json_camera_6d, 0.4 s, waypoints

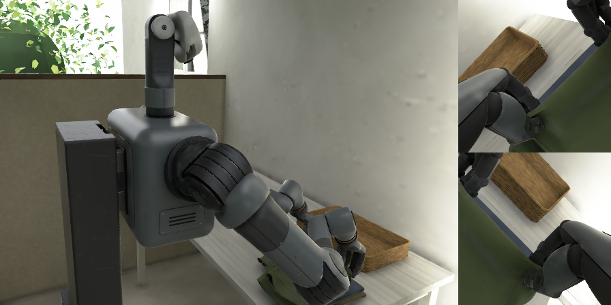R 364 373 1167, -10 97 20, 75 -6 66, 3, tips 18 34 124, 24 53 126, 6 53 126, -13 49 120. L 283 331 1302, -12 97 23, -94 -4 -34, 3, tips 16 -37 123, 24 -57 126, 6 -56 126, -13 -51 122. Base. Camera 1548, 4 -96 -27
{"right": {"position": [0.364, 0.373, 1.167], "rotation": [-0.657, -0.222, 0.720, 0.746, -0.059, 0.663], "gripper": 0.003, "thumb": [0.018, 0.034, 0.124], "index": [0.024, 0.053, 0.126], "middle": [0.006, 0.053, 0.126], "ring": [-0.013, 0.049, 0.120]}, "left": {"position": [0.283, 0.331, 1.302], "rotation": [0.322, 0.258, -0.911, -0.939, -0.037, -0.343], "gripper": 0.003, "thumb": [0.016, -0.037, 0.123], "index": [0.024, -0.057, 0.126], "middle": [0.006, -0.056, 0.126], "ring": [-0.013, -0.051, 0.122]}, "base": [0.000, 0.000, 0.000]}

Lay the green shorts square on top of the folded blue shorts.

{"right": {"position": [0.373, 0.380, 1.180], "rotation": [-0.657, -0.222, 0.720, 0.744, -0.035, 0.668], "gripper": 0.000, "thumb": [0.023, 0.074, 0.104], "index": [0.022, 0.028, 0.113], "middle": [0.006, 0.038, 0.118], "ring": [-0.012, 0.046, 0.119]}, "left": {"position": [0.291, 0.338, 1.315], "rotation": [0.329, 0.260, -0.908, -0.933, -0.061, -0.356], "gripper": 0.000, "thumb": [0.022, -0.074, 0.104], "index": [0.022, -0.030, 0.113], "middle": [0.006, -0.042, 0.118], "ring": [-0.013, -0.048, 0.121]}, "base": [0.000, 0.000, 0.000]}
